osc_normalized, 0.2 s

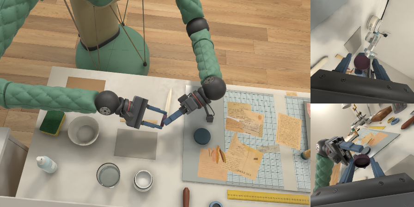R 748 -276 90, 75 61 -27, 48 -77 -42, 46. L 769 -262 92, -13 -92 -37, 16 -39 91, 62. Camera 962 -575 1020, -27 32 -91, 65 76 7

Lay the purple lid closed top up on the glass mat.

[0.000, -0.001, 0.000, 0.000, 0.000, 0.000, 0.24, -0.013, -0.004, 0.001, 0.000, 0.000, 0.000, -0.13]
